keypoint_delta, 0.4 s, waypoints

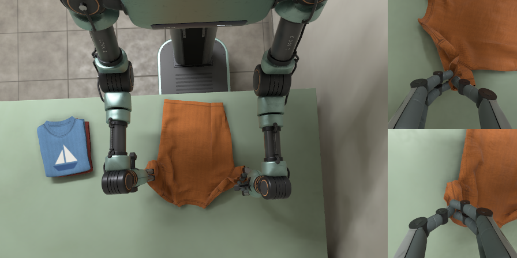R -169 1124 -95, 20 98 2, 98 -20 7, 0, tips 0 -4 142, 12 3 144, -12 7 145. L 186 1126 -119, -24 97 -2, -9 0 100, 0, tips 0 7 144, 12 -7 146, -12 -8 146. Base. Camera 1215, 1 100 6, 100 -1 0

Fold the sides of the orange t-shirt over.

R485509493484502495483505500t500516491i500487493m500483492 L505508489505501500515503503t500493497i500506498m500506497 B500500500
